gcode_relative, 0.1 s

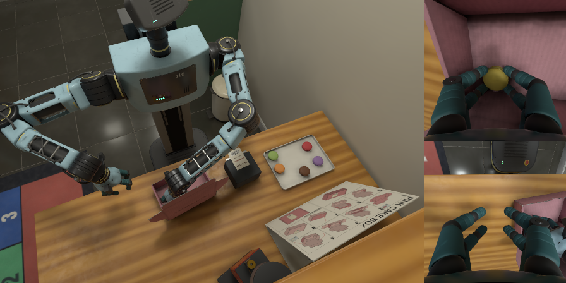R 340 -288 941, 0 14 -99, 0 99 14, 29, tips 18 -23 131, 19 23 132, -19 23 131, -19 -23 132. L 438 -126 819, 2 -17 -99, -13 98 -17, 24, tips 19 21 131, 19 -20 131, -19 -22 131, -19 23 131. Base. Camera 701 -85 1795, -42 18 -89, 37 93 2

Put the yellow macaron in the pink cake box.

T1 G91 G1 X0.0 Y0.0 Z0.0 A0.0 B0.0 C0.0 S28.8
T2 G91 G1 X0.0 Y0.0 Z0.0 A0.0 B0.0 C0.0 S9.3
